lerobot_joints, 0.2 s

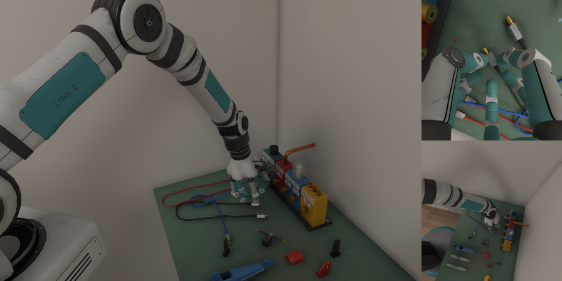R joints 21 57 87 -18 30 -110, 620 -252 46, 5 -18 -98, -23 95 -19, 29, tips 0 -22 146, 21 -7 146, 14 18 147, -13 18 147, -22 -7 147. Torso joints 794. Base. Camera -115 -428 662, 81 33 -48, 32 -94 -9
{"j1.pos": 20.7, "j2.pos": 57.0, "j3.pos": 87.5, "j4.pos": -17.5, "j5.pos": 30.5, "j6.pos": -109.7, "grip.pos": 18, "thumb_x.pos": 0.0, "thumb_y.pos": -22.1, "thumb_z.pos": 146.5, "index_x.pos": 21.5, "index_y.pos": -6.9, "index_z.pos": 146.4, "middle_x.pos": 13.5, "middle_y.pos": 18.4, "middle_z.pos": 146.8, "ring_x.pos": -13.3, "ring_y.pos": 18.2, "ring_z.pos": 146.7, "little_x.pos": -21.5, "little_y.pos": -6.6, "little_z.pos": 146.9, "t1.pos": 793.7, "forward.pos": 0.0, "left.pos": 0.0, "turn_left.pos": 0.0}

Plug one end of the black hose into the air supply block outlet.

{"j1.pos": 17.7, "j2.pos": 53.5, "j3.pos": 92.8, "j4.pos": -30.3, "j5.pos": 28.0, "j6.pos": -95.2, "grip.pos": 18, "thumb_x.pos": 0.0, "thumb_y.pos": -21.9, "thumb_z.pos": 146.4, "index_x.pos": 21.5, "index_y.pos": -6.7, "index_z.pos": 146.4, "middle_x.pos": 13.4, "middle_y.pos": 18.8, "middle_z.pos": 147.2, "ring_x.pos": -13.5, "ring_y.pos": 18.2, "ring_z.pos": 146.7, "little_x.pos": -21.5, "little_y.pos": -6.5, "little_z.pos": 146.8, "t1.pos": 793.6, "forward.pos": 0.1, "left.pos": -0.1, "turn_left.pos": 0.0}
